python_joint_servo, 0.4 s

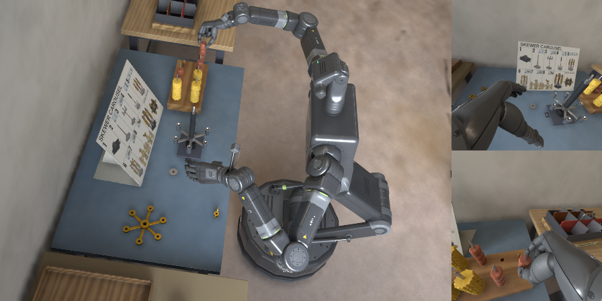R joints 98 79 -77 95 80 -57 59, 577 -433 198, 25 43 -87, 87 -50 0, 13, tips 15 26 124, 16 64 125, 6 44 66, -10 40 58, -21 40 53. L joints 49 68 -20 125 76 -63 71, 484 218 216, 12 -69 -72, -99 -17 0, 96, tips 15 12 123, 21 -106 124, 4 -106 125, -13 -107 122, -28 -104 102. Torso joints 184. Base. Camera 463 1163 1626, -3 -58 -81, -99 -11 11
right.servo_j([1.713, 1.370, -1.346, 1.654, 1.392, -0.987, 1.022])
right.gripper.move(0.013)
right.move_thumb(0.015, 0.026, 0.124)
right.move_index(0.016, 0.064, 0.125)
right.move_middle(0.006, 0.044, 0.066)
right.move_ring(-0.010, 0.040, 0.058)
right.move_little(-0.021, 0.040, 0.053)
left.servo_j([0.858, 1.188, -0.354, 2.183, 1.329, -1.105, 1.241])
left.gripper.move(0.096)
left.move_thumb(0.015, 0.012, 0.123)
left.move_index(0.021, -0.106, 0.124)
left.move_middle(0.004, -0.106, 0.125)
left.move_ring(-0.013, -0.107, 0.122)
left.move_little(-0.028, -0.104, 0.102)
torso.move(0.184)
base.move(0.000, 0.000, 0.000)

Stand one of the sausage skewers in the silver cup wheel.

right.servo_j([1.800, 1.345, -1.260, 1.710, 1.463, -1.154, 0.994])
right.gripper.move(0.000)
right.move_thumb(0.015, 0.037, 0.122)
right.move_index(0.016, 0.054, 0.122)
right.move_middle(0.006, 0.044, 0.063)
right.move_ring(-0.011, 0.041, 0.056)
right.move_little(-0.021, 0.040, 0.052)
